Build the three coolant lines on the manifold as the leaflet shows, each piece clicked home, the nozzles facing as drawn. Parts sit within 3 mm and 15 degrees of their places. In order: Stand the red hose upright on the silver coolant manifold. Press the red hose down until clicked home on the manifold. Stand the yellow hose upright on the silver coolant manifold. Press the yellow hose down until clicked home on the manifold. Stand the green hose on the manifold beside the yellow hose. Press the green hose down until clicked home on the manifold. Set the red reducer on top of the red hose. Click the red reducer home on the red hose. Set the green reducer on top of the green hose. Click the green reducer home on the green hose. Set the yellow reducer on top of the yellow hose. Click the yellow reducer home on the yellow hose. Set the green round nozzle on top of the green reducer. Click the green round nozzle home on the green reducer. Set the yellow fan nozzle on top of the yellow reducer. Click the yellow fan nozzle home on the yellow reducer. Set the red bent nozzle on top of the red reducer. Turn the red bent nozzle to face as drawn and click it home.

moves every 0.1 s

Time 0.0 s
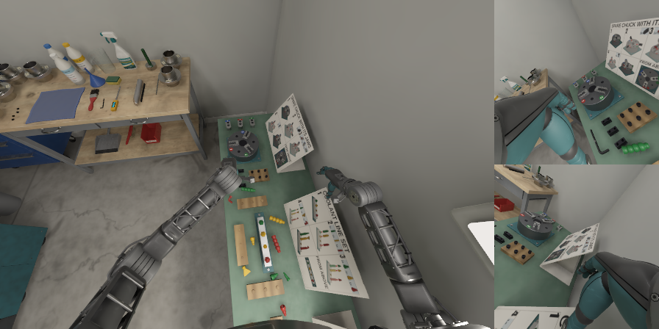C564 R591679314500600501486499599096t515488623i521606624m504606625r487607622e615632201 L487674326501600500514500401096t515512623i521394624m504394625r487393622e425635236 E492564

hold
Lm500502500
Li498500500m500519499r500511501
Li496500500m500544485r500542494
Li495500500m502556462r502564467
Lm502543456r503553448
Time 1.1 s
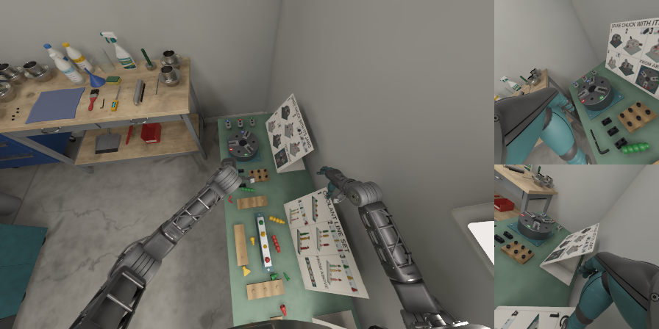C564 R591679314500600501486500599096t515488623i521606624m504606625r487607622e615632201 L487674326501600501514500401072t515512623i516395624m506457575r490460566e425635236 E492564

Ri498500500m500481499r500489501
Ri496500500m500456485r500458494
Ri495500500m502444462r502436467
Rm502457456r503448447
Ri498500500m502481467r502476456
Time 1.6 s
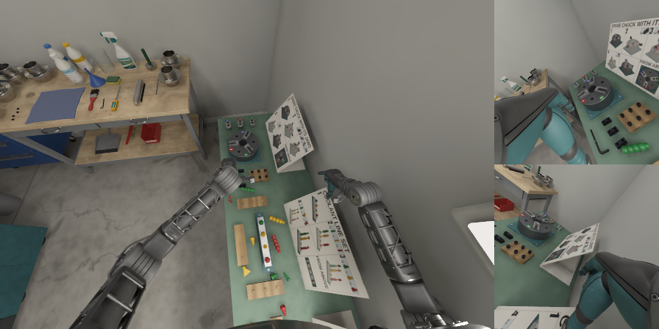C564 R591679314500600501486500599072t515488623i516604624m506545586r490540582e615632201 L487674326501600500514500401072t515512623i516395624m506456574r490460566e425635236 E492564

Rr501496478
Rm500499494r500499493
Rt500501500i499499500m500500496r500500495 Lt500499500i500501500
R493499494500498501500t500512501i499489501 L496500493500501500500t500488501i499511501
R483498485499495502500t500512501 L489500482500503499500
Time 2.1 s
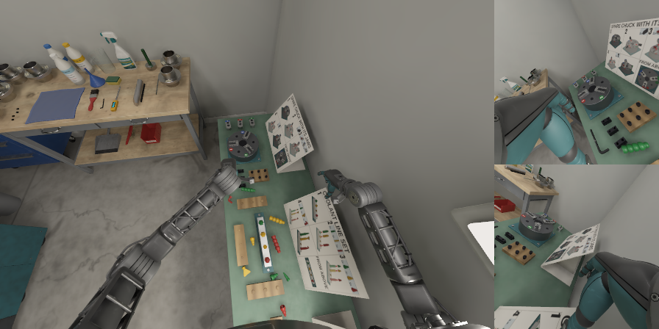C564 R589678313500600501484499599062t515494624i515598625m506544575r490540567e615632201 L487673324501600501513501401062t515506624i515401625m506456574r490460566e424635236 E492564

R472498473499492502500t500515501i500485501r500500499 L481501469500506498500t500485501i500515501
R464497466499490503500t500513500i500487500 L476501460499508497500t500487500i500514500
R460496463498488504500t500513500i500487500 L473500455499509497500t500486500i500513500
R458495463498488504500t500513500i500488500 L472500454499509497500t500487500i500512500
R458495463498488504500t500502500i500498500 L472500454500509498500t500498500i500502500e454484462
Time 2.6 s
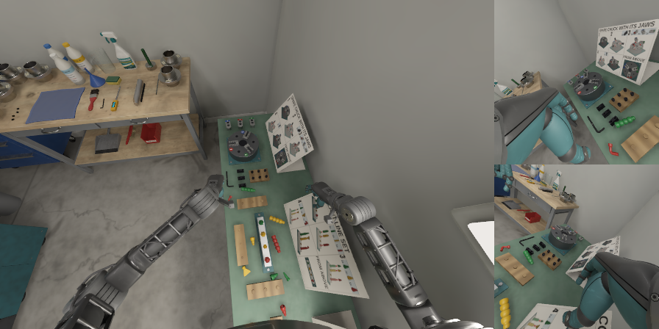C564 R571676295495600497466501594033t515514624i515579625m506544575r490540566e615629191 L474674304505600500499500400032t515486624i515421625m506456574r490460566e406634219 E492564

R458496462498488504500t501517498i502483498m500500498r500500498 L472501454499509498500t501484498i502517498m500500498r500500499
R459496463498488504500t500502500i500495500m500500499r501500500 L472501454499509497500t500498500i500505500m501500500r499500500
R460495463499488504500t500503500r500500501 L473500455499509497500t500497500m500500501r500500501
R465496468499489504500t500509499i500491499r500500501 L473500455499509497500t500491499i500509499m500500501r500500499
R472497474499491503500t499500500i500502500m500500501 L473500455499508497500t499500500i500498500r501500500
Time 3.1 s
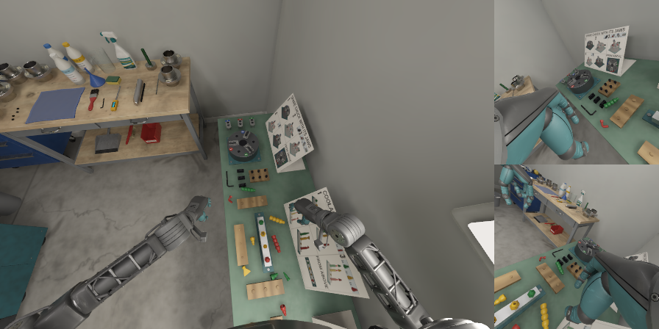C564 R551674278489599494448500586018t515523624i516568625m506544573r490540566e615625183 L461674281510600498484500401018t515477624i516432625m506456574r490460566e384620200 E492564

R483498485 L472501455499508497500
R492499492499498501500 L473500456500508497500i499493501r500500501
R498500499 L477500462500508497500
Rt500499500 L482500470499506498500t500501500
L488501482499504499500
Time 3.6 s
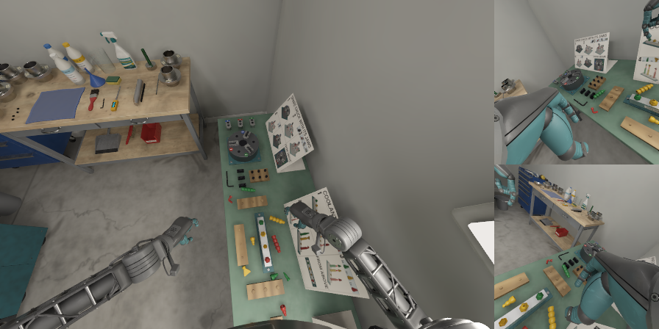C564 R548674275488599492446500584024t515520624i516574625m506544574r490540566e615625182 L449674262513599496472500404025t515481624i515426625m506456574r490460566e369593189 E492564

L495501492
L499500499
L500500500
hold
hold
B501500496
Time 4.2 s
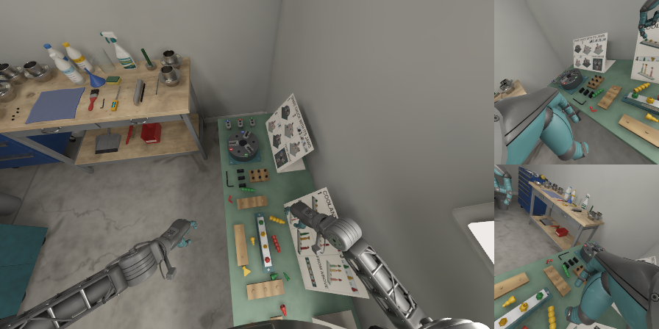C564 R548674275488599492446500584024t515519624i516574625m506544574r490540566e615625182 L449674261513599496471500404025t515481624i515426625m506456574r490460566e368590188 E492564

B502500490
B504500482
B505500474
B507500467
B509500460
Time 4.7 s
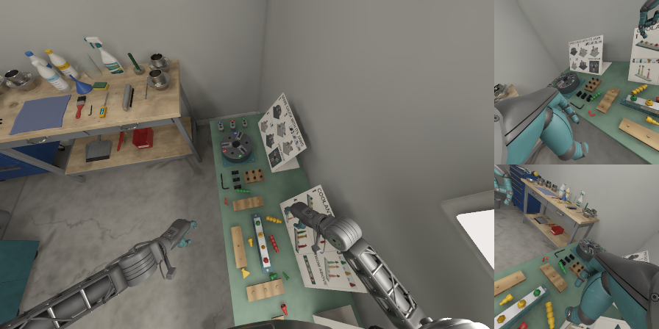C564 R547675274488599493447500585024t515519624i516574625m506544574r490540566e613625180 L448675261513599496469500405025t515481624i515426625m506456574r490460566e366591191 E492564

B511501453
B513502447
B514502441
B516502435
B517504430
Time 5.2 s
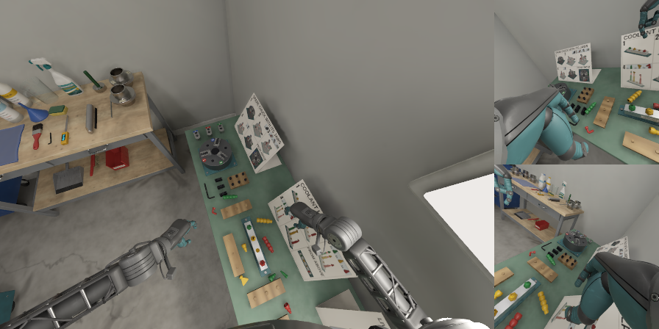C563 R545676274488599493448500586024t515519624i516574625m506544574r490540566e609627179 L445676263513599495468500405025t515481624i515426625m506456574r490460566e362592193 E492564

B519505425
B520506421
B522508417
B522510415
B522512412
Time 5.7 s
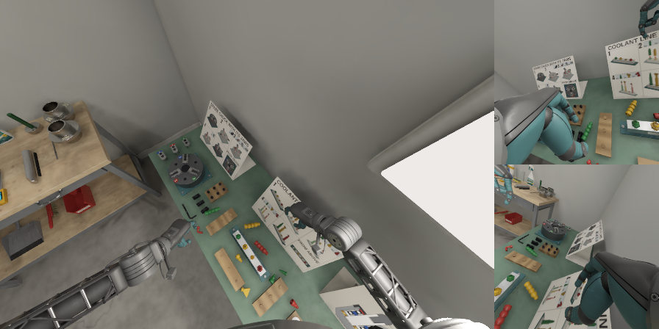C564 R546678275488599493448500585024t515519624i516574625m506544574r490540566e612628181 L447678263513599495468500405025t515481624i515426625m506456574r490460566e365594193 E492564

B522513410
B522515409
B522517409
B520518409
B519519409
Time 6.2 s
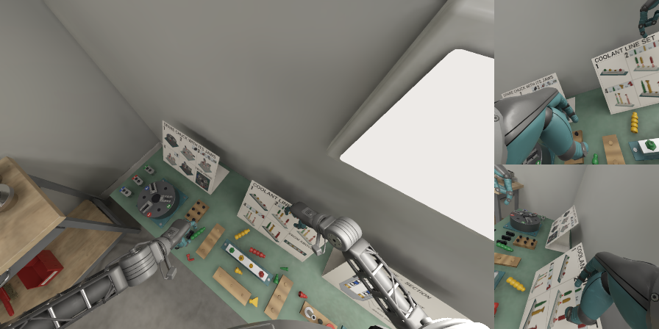C564 R547680272488599493449500586024t515519624i516574625m506544574r490540566e611630177 L448680261513599495467500405025t515481624i515426625m506456574r490460566e365596192 E492564

B517519410
B515520412
R500500500 B513520415
B512520418
B510519421
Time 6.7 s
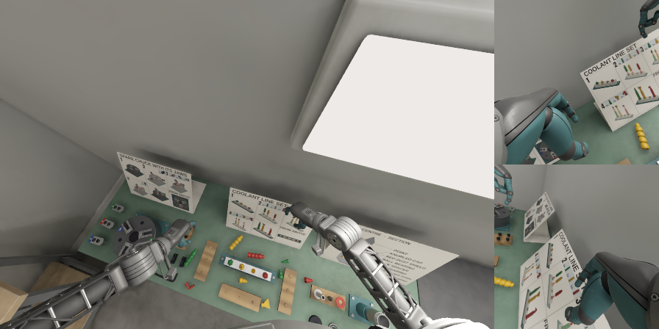C564 R546677273488599493448500585024t515519624i516574625m506544574r490540566e611628178 L447677261513599495468500405025t515481624i515426625m506456574r490460566e364593191 E492564

B508518426
B506517431
B505516436
B504514441
B503512447
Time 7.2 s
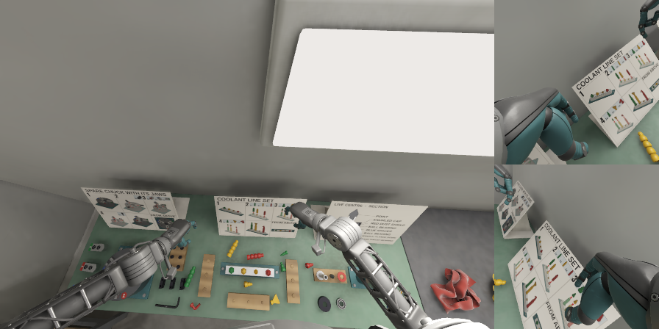C564 R546676273488599493448500585024t515519624i516574625m506544574r490540566e612627179 L447676262513599495468500405025t515481624i515426625m506456574r490460566e365592192 E492564

B501510454
B501509461
B501507468
B501506475
B500504483
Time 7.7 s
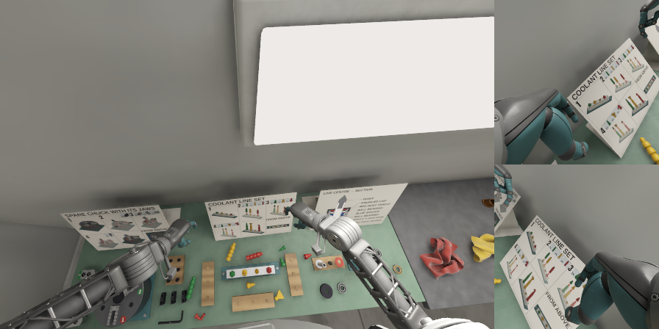C564 R543676272488599493447500585024t515519624i516574625m506544574r490540566e609627178 L443676260513599496469500405025t515481624i515426625m506456574r490460566e362592188 E492564

B500502490
hold
hold
hold
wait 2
E505503
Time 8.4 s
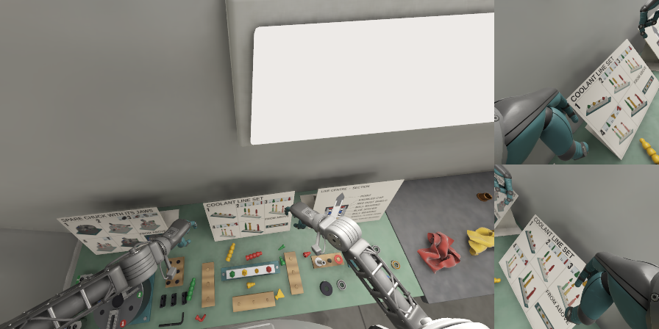C563 R546670275488599492446500584024t515519624i516574625m506544574r490540566e613620183 L447670262513599496471500404025t515481624i515426625m506456574r490460566e366586189 E492564

E519511
E533519
E534520
hold
hold
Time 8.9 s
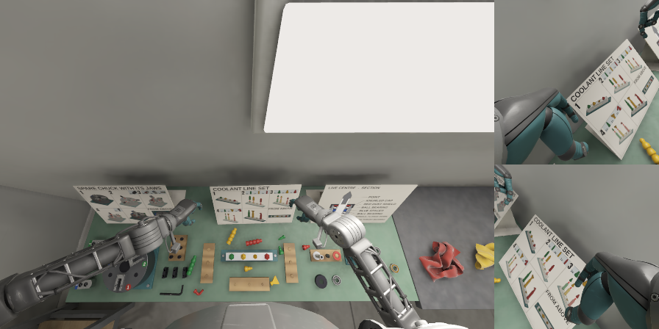C568 R546675268487599494456500590024t515519624i516574625m506544574r490540566e602626168 L446675266513599494460500408025t515481624i515426625m506456574r490460566e358591204 E499568

hold
hold
hold
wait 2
R494512494499501501500 L493507492t501495500i501506499
R487526488497503501500 L485515484500501499500t502476495i503524494m500500498r500500498
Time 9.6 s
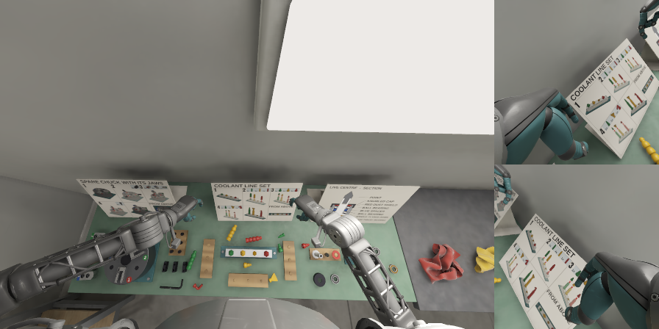C569 R546678266486599493459501591024t515519624i516574625m506544574r490540566e600626166 L446676266513599494457500410021t515478624i515429625m506456574r490460566e357590207 E500569

R480539482495505502500 L477523475499502498500t501491499i501509499m500500499r500500499
R477543481494506502500 L474526473499502498500t502473491i503525491m500500498r500500498
R477545480494507503500 L474528471499502498500t499511503i498488503m500500501r500500501
R477546478494507503500 L473528470499502497500t499512503
R477546479493508503500 L473528470498502497500
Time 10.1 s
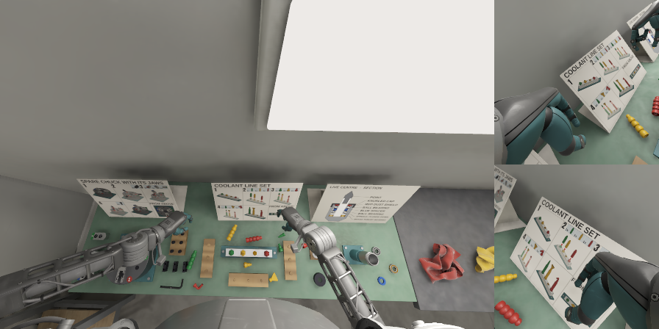C569 R535699256481597485469509595024t515519624i516574625m506544574r490540566e587629160 L433690252517598492454500411012t515472624i515433625m506456574r490460566e354580205 E500569

R477546479493508503500 L474527471
R477546480493508504500 L478523476499501499500
R478546479494507504500e478506500 L484517482500501499500
R479546481494507503500e485507504 L491509490500501499500
R480545481495507503500e491508508
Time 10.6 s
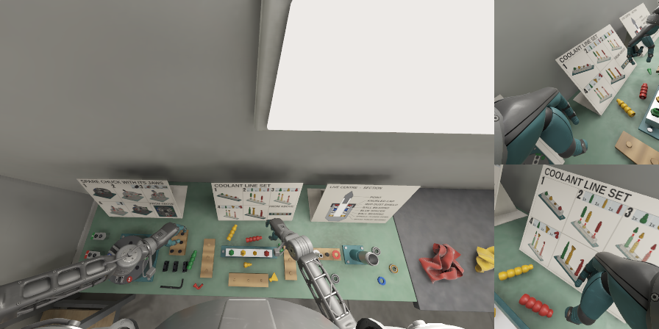C569 R523723245473593477481518596025t515519624i516574625m506544574r490540566e575632159 L424699243518598490453500412018t515476624i515430625m506456574r490460566e354580203 E500569

R484539486496506503500e497508511
R489530490e497507509
R495516495499502500500e497504505
R498506498499501500500e498501501
Re499500500
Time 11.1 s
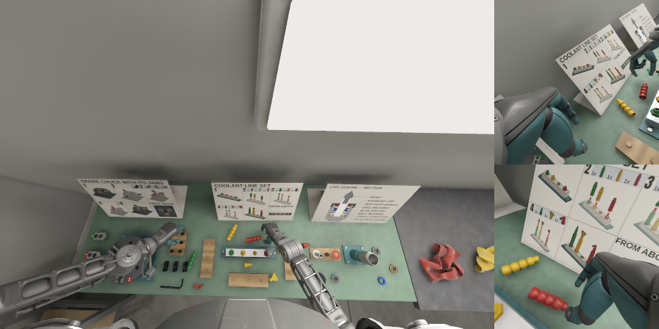C569 R519733242469592475485521597025t515519624i516574625m506544574r490540566e573635162 L424698243518598490453500412018t515476624i515430625m506456574r490460566e354579204 E500569

hold
hold
R491505497e498502503
R482511494e496504506
R478515493e495506508
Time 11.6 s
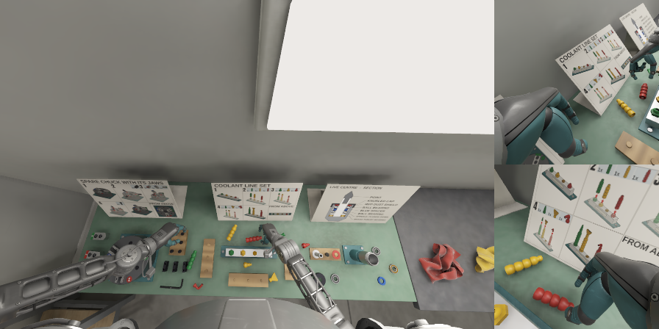C569 R514736240469592475485521597025t515519624i516574625m506544574r490540566e572636164 L424698243518598490453500412018t515476624i515430625m506456574r490460566e354579204 E500569

R482517493e495506509
R488517494
R492515495
R496514496
R499514497
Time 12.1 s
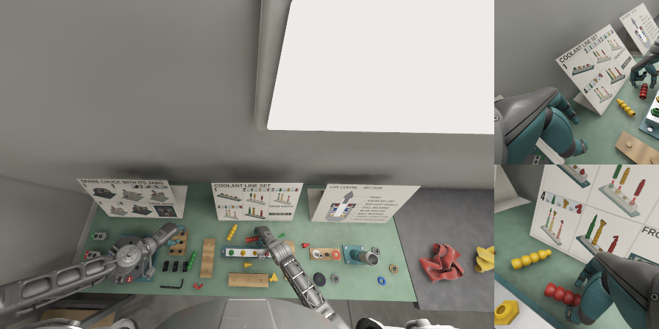C569 R510744238469592475485521597025t515519624i516574625m506544574r490540566e569639167 L424699243518598490453500412018t515476624i515430625m506456574r490460566e354579204 E500569

R500509498
hold
R500501498
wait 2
Rt500505500i499497500
hold
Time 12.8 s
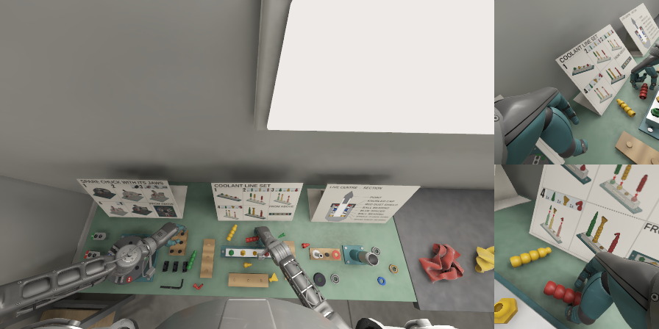C569 R509745238469592476485520597022t515521624i515573625m506544574r490540566e568639168 L424699243518598490453500412018t515476624i515430625m506456574r490460566e354579204 E500569

hold
Rt500504500i500497500
Ri500497500
Rt500503500i500496500
Rt500503500
Rt500503500i500497500
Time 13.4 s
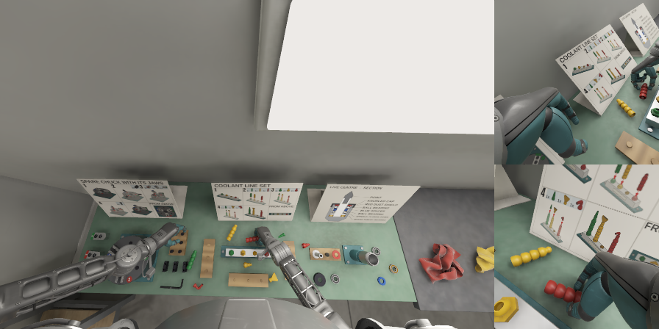C569 R510745237469592475485521597014t515527624i515568625m506544574r490540566e568639168 L424698243518598490453500412018t515476624i515430625m506456574r490460566e354579204 E500569

Rt500504500i500497500
Ri500497500
Rt500504500i500497500
Rt500501500i500499500
Rt501506498i501495498m500500498r500500498
Rt501509497i501491497m500500497r500500497
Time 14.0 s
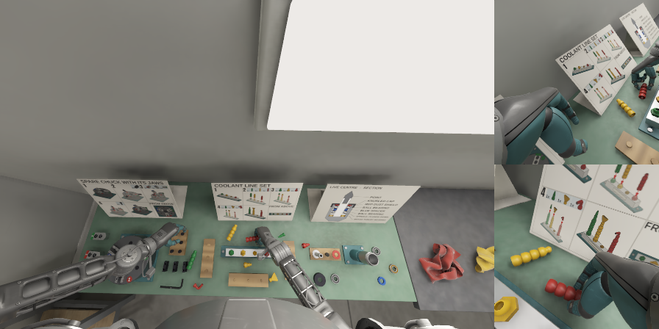C569 R510745237469592475485521597010t515530624i516566625m506544574r490540566e568639168 L424698243518598490453500412018t515476624i515430625m506456574r490460566e354579204 E500569

Rm500500497
Rm500500497r500500497
Rt501509498i501491498m500500497r500500497
Rm500500497
Rt501510497m500500497r500500497
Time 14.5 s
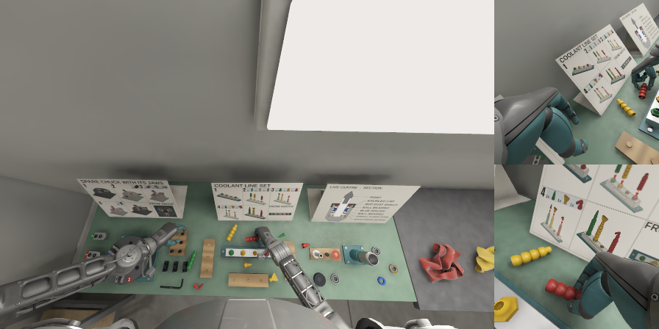C569 R510745237469592475485521597008t515531624i516564625m506544569r490540561e568639168 L424698243518598490453500412018t515476624i515430625m506456574r490460566e354579204 E500569

R500498500t501511497i501490498m500500497
R501485501501499499500m500500497r500501497
R501472500501497497500t501511497i502489497m500500497e514493491
R501467497503492490500t501512497i502488497m500500497r500501498e517492491
R501471495506486484500t501513496i502487496m500501498r500501498e510493490
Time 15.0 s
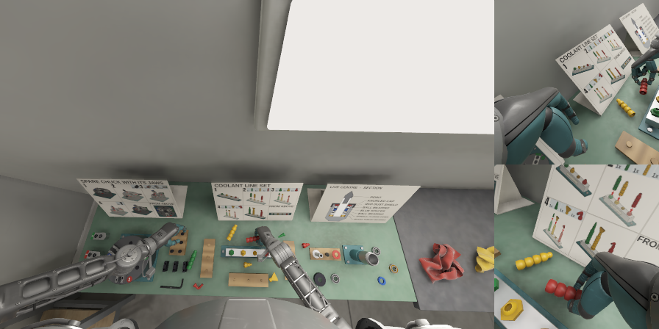C569 R510737237476594476482520596008t515531624i516564625m506544564r490541557e572637165 L425699243518598490453500412018t515476624i515430625m506456574r490460566e354579204 E500569

R499475492508483480500t501514496i501486496m500501498e498492486
R500479492509483479500t501515496r500501499e498494489
R500482492511483479500i502486496r500501499e502495493
R502484491512483480500t502516495e502495493
R501486489512483480500i503485495
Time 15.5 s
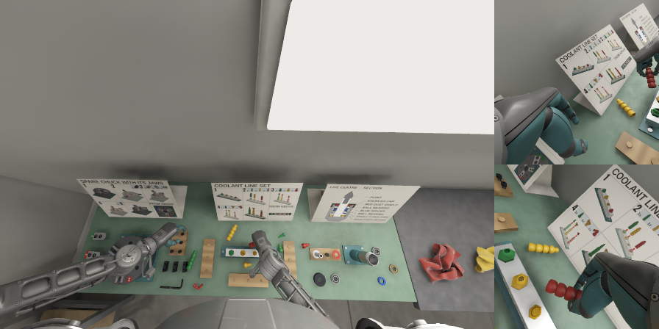C569 R512726234515598491460514591008t515532624i515564625m506545562r490543555e573633160 L424698243518598490453500412018t515476624i515430625m506456574r490460566e354579204 E500569

R502487489513484480500
R502488489514484481500t502516495i502484495
R502488488515484482500
R503489487516484482500
R504490487517484483500
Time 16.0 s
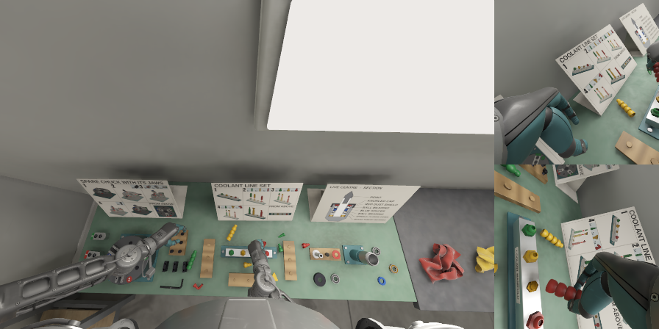C569 R514719229544587523440510580007t515532624i515564625m506545562r490543555e572629154 L424698243518598490453500412018t515476624i515430625m506456574r490460566e354579204 E500569

R505490487518484484500
R506491487519484485500
R506491486520485485500
R506493485521485486500
R507495483521485487500
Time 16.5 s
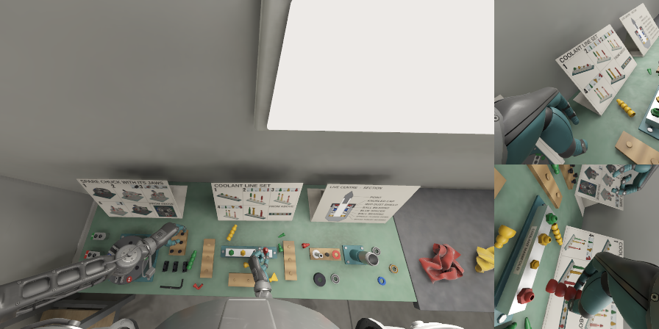C569 R517714223553560560423504564007t515532624i515564625m506545562r490543555e579628155 L424698243518598490453500412018t515476624i515430625m506456574r490460566e354579204 E500569

R508499483521486489500
R507506487517490492500
R505512492512493495500
R502510496506496497500
hold
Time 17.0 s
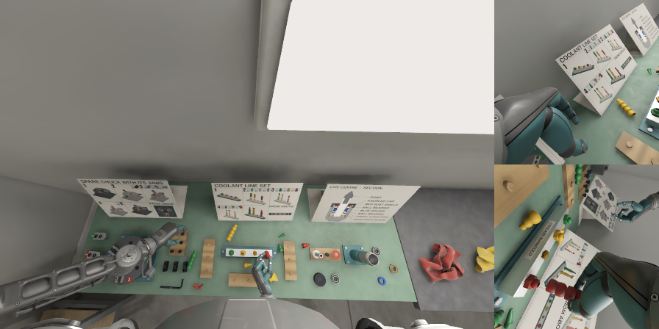C569 R520716218547535581413500550007t515532624i515564625m506545562r490543555e581632161 L424698243518598490453500412018t515476624i515430625m506456574r490460566e354579204 E500569

hold
hold
R503506500499501500500
R505511498
R504513499
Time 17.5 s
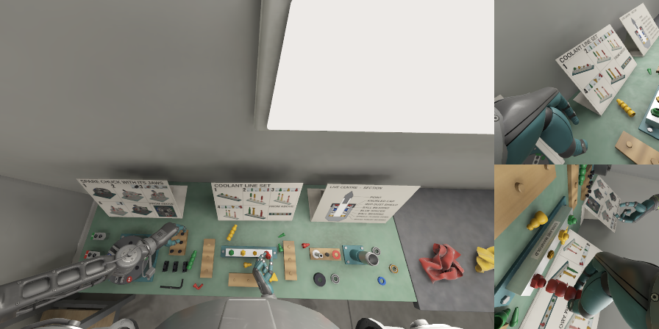C569 R521718218547535581414500551007t515532624i515564625m506545562r490543555e581633161 L424698243518598490453500412018t515476624i515430625m506456574r490460566e354579204 E500569

R502512499
R500511500
R500510500
R500506500
hold
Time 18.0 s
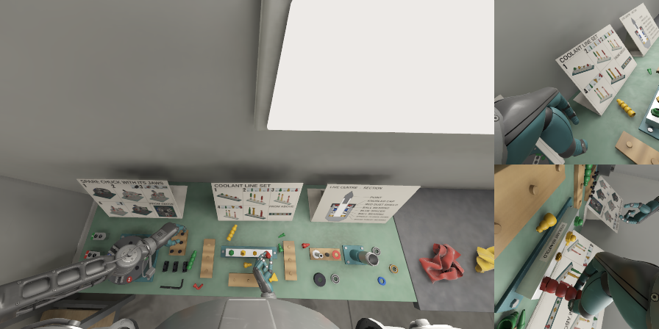C569 R521723218547535581414500551007t514532624i515564625m506545562r490543555e578635163 L424698243518598490453500412018t515476624i515430625m506456574r490460566e354579204 E500569

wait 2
Rt502512496i502488496
Rt501504499i501496499
Rt500499500i500501500
Rt500497500i500503500
Rt500495500i500505500
R501500500498500501500t501491500i500507500m500499505r500498505
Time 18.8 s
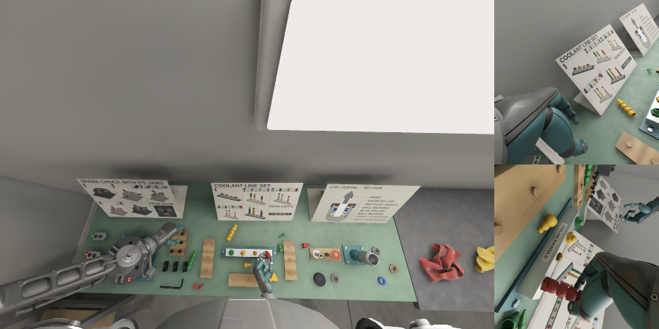C569 R521723218547535581414500551014t514528624i515568625m506545562r490543555e578635163 L424698243518598490453500412018t515476624i515430625m506456574r490460566e354579204 E500569

R501499501493500504500t501493500i500504500m500499506r500499505
R501497501487500507500t501496500i500501500m500501507r500499505
R501494502482500511500m500500506r500499506
R501491502478500513500m500500505
R501488503476500514500m500499504r500499504
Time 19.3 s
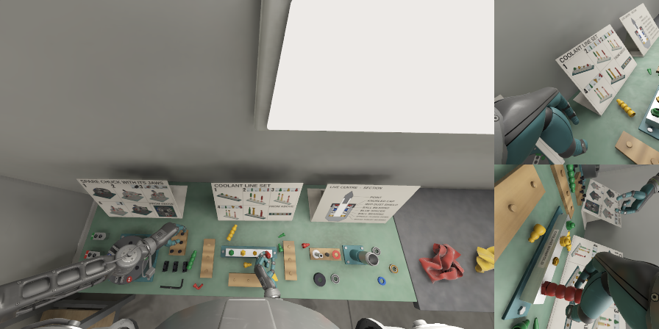C569 R521721218540563567414501551020t515522624i515571625m506544572r490540564e588629161 L424698243518598490453500412018t515476624i515430625m506456574r490460566e354579204 E500569

R501487503476500514500m500500502r500500502
R501487504476500515500m500500502
R501488505476500515500m500500501
R501489505476500515500e528491514
R501491505476500515500e533497530
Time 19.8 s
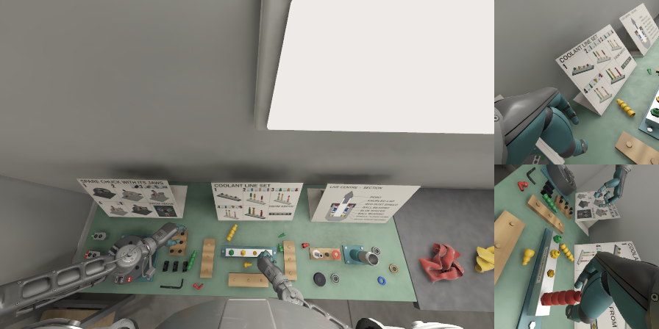C569 R521716219520592534414500550020t515522624i515571625m506544574r490540566e601621160 L424698243518598490453500412018t515476624i515430625m506456574r490460566e354579204 E500569

R501494505476500514500e536501544
R501497504476500514500
R501499503480500512500
R502500502484500509500
R500501500491501505500
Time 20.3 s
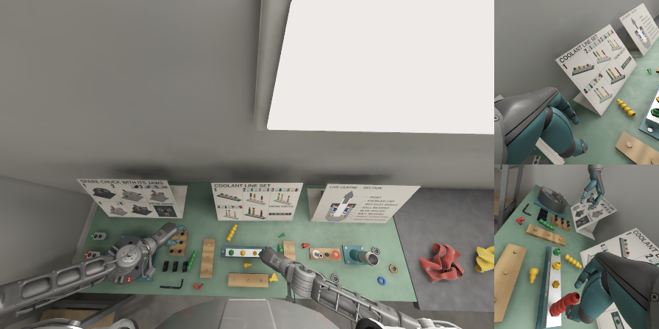C569 R521715219501600502413500550020t515522624i515571625m506544574r490540566e615621181 L424698243518598490453500412018t515476624i515430625m506456574r490460566e354579204 E500569

R500501500
hold
hold
hold
R502500499t500504500i500496500
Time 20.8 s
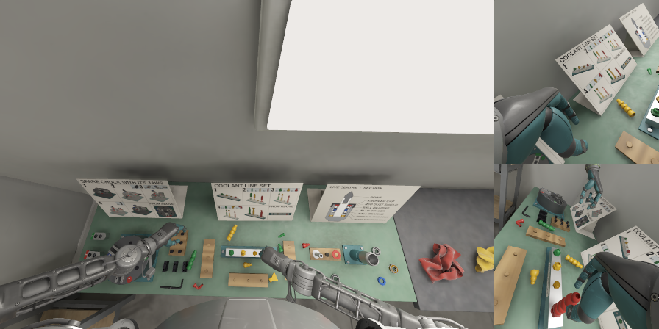C569 R521716219500600500414500551020t515523624i515571625m506544574r490540566e616621183 L424698243518598490453500412018t515476624i515430625m506456574r490460566e354579204 E500569

R504500499
Rt500504500i500496500
hold
Rt501507499i501493499m500500498r500500499
Rt500502500i500498500m499500500r500500501
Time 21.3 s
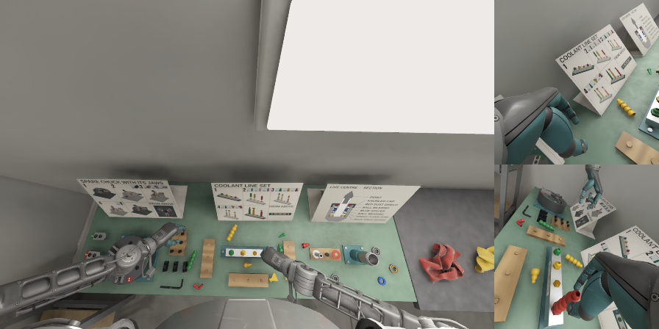C569 R522715219500600501414500551009t515529624i516564625m506544573r490540565e616620182 L424698243518598490453500412018t515476624i515430625m506456574r490460566e354579204 E500569

Rt501508498i501492498m500500498r500500499
Rt500502501i500498501m500500501r500500501
hold
Rt500501500i500499500
Rt501517495i502483494m500500498r500500498
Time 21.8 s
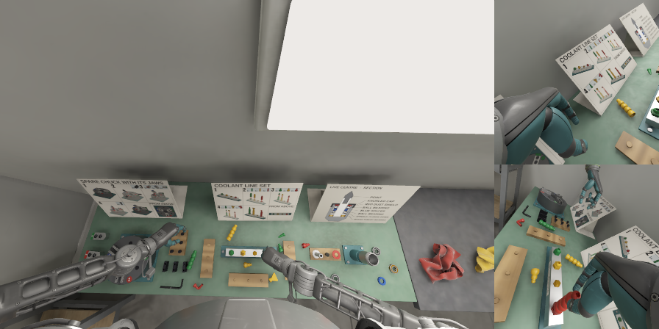C569 R522716219500600501414500551005t516532624i516561625m506543574r490540566e616620182 L424698243518598490453500412018t515476624i515430625m506456574r490460566e354579204 E500569

Rt503528489i505472488m500500497r500500497
Rt503530487i505472487m500500497
Rm500500497r500500497
Rm500500497r500500497
Ri505473487m500500497
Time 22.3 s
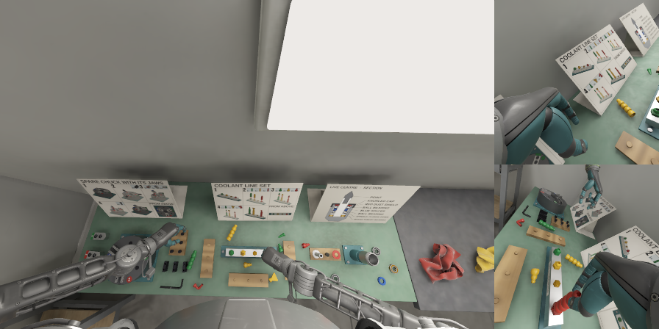C569 R522716219500600501414500551001t516535624i516559625m506544569r490540562e616620182 L424698243518598490453500412018t515476624i515430625m506456574r490460566e354579204 E500569

Rm500500497r500500497
hold
Rm500500497r500501497
R501503499
R502507499m500500497r500501498
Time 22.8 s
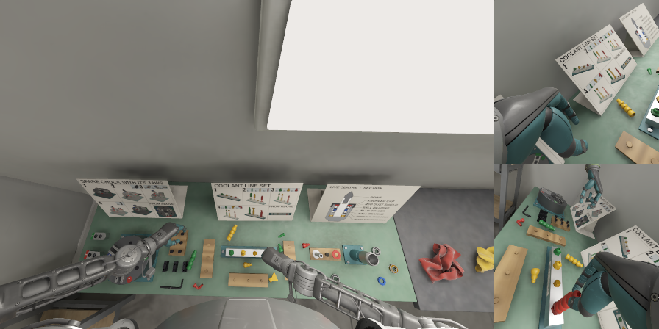C569 R522716219500600501414499551001t516535624i516559625m507544565r490541558e616620182 L424698243518598490453500412018t515476624i515430625m506456574r490460566e354579204 E500569

R502509499
R503512498
R504515497499500499500t503527488m500501499r500501499
R506517497
R507517498
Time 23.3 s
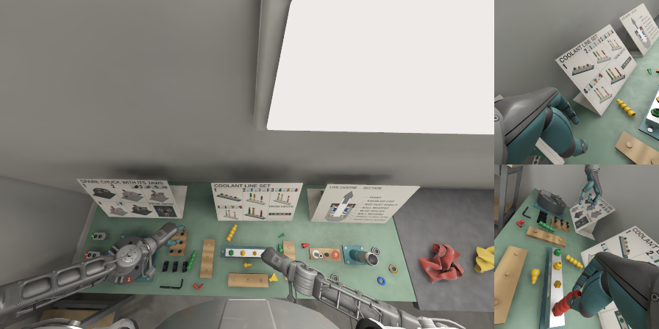C569 R521717219498600501414497551001t515535623i516559625m507545563r490543556e616621182 L425699243518598490453500412018t515476624i515430625m506456574r490460566e354579203 E500569

R505517498
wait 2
R504511498
R503506499
R502501500
R501497500
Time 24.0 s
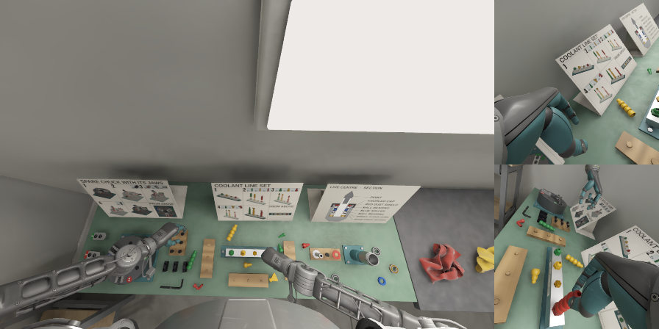C569 R522716219499600500414499551001t515535623i516559625m507545563r490543556e616621182 L424698243518598490453500412018t515476624i515430625m506456574r490460566e354579204 E500569

R500496500
hold
hold
R500498500t502521492i503479491 L509506502500505500500t500504500i500496500
R500500501t501507498i501492498 L518511504500511500500
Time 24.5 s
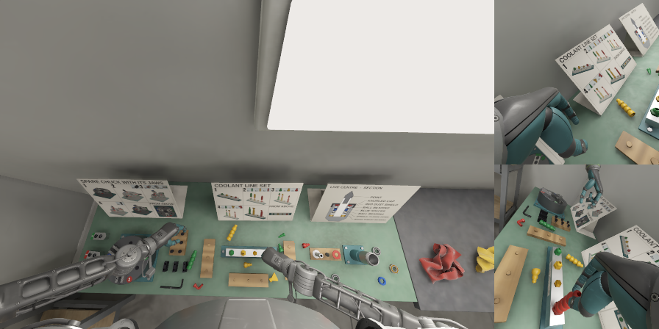C569 R522716219500600500414500551002t515535624i516559625m507545563r490543556e616621182 L425699243518598490451500413019t515477624i515430625m506456574r490460566e355580203 E500569

Rt500499500i500501500 L524512505500514500500
R501500501t501497500i501504500 L521510506500514500500
Rt500496500i500505500 L518509505500513500500
Rt500490500i500511500m500499505r500499504 L518508505500513500500
Ri499509500m500498507r500499505 L517508504500513500500
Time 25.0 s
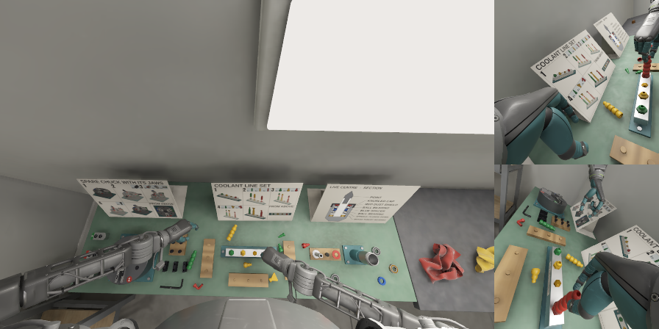C569 R522716219500600500414500551010t515530624i516565625m507544564r490542557e616621183 L436704245515598486432500426024t515480624i515426625m506456574r490460566e357590208 E500569

Rt500494500i499505500m500499509r500499505 L517509504500514500500
Rr500499505 L517509503500514500500
Rm500501504r500499505 L518509504501514500500
R500498500 L519509504501515500500
R500491500 L522511504500518500500
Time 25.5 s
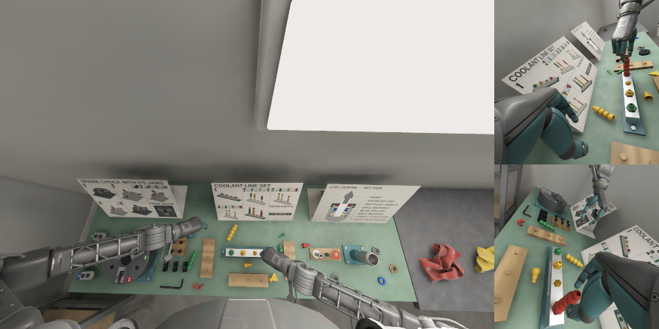C569 R522716219500600500414500551018t515523624i515570625m507544573r490540565e616621183 L445709247512598484416501445024t515480624i515426625m506456574r490460566e361595223 E500569

R500483500m500500501 L524512506500521501500
R507478503499502500500 L527514507500524501500
R516475508498505501500 L529515507500526500500
R529477515497509502500 L531516508500527500500
R538482519496512503500 L531516508501527500500
